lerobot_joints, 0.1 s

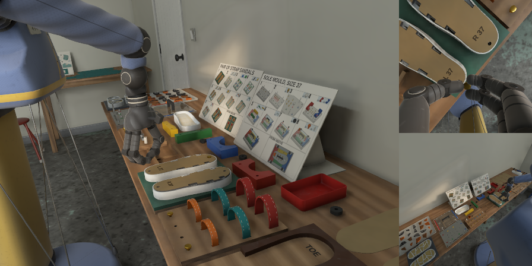R joints 96 67 -119 126 -70 -12 -83, 537 -408 71, 0 -1 -100, -65 -76 1, 3, tips 0 -15 159, 15 11 160, -15 10 160. Torso joints 791. Base. Camera 672 -1404 474, 3 95 -32, 99 -7 -9
{"j1.pos": 96.3, "j2.pos": 66.7, "j3.pos": -118.8, "j4.pos": 125.9, "j5.pos": -70.2, "j6.pos": -11.8, "j7.pos": -83.0, "grip.pos": 2, "thumb_x.pos": 0.0, "thumb_y.pos": -14.7, "thumb_z.pos": 158.5, "index_x.pos": 15.2, "index_y.pos": 10.8, "index_z.pos": 160.0, "middle_x.pos": -15.2, "middle_y.pos": 10.4, "middle_z.pos": 159.8, "t1.pos": 790.7, "forward.pos": 0.0, "left.pos": 0.0, "turn_left.pos": 0.0}

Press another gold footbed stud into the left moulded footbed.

{"j1.pos": 96.5, "j2.pos": 64.8, "j3.pos": -120.4, "j4.pos": 126.8, "j5.pos": -68.7, "j6.pos": -12.5, "j7.pos": -80.7, "grip.pos": 0, "thumb_x.pos": 0.0, "thumb_y.pos": -12.1, "thumb_z.pos": 157.4, "index_x.pos": 15.2, "index_y.pos": 8.3, "index_z.pos": 159.0, "middle_x.pos": -15.2, "middle_y.pos": 9.4, "middle_z.pos": 159.5, "t1.pos": 783.5, "forward.pos": 0.0, "left.pos": 0.0, "turn_left.pos": 0.0}
